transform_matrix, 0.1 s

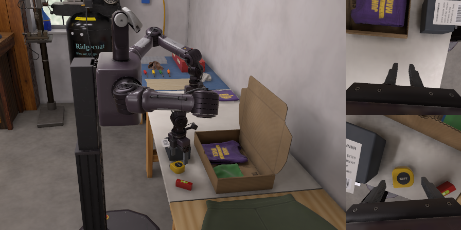R 314 -102 74, 6 3 -100, 46 -89 0, 84. L 453 213 192, 1 -14 -99, -100 0 -1, 26. Base. Camera 47 -1327 902, 16 89 -43, 99 -16 4
right matrix: 0.885 0.462 0.063 0.314 0.461 -0.887 0.028 -0.102 0.069 0.004 -0.998 0.074; gripper: 0.084
left matrix: 0.003 -1.000 0.006 0.453 -0.990 -0.003 -0.142 0.213 0.142 -0.006 -0.990 0.192; gripper: 0.026
base: 0.000 0.000 0.000

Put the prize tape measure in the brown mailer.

right matrix: 0.885 0.462 0.063 0.312 0.461 -0.887 0.028 -0.102 0.069 0.004 -0.998 0.064; gripper: 0.081
left matrix: 0.003 -1.000 0.006 0.453 -0.990 -0.004 -0.142 0.213 0.142 -0.006 -0.990 0.192
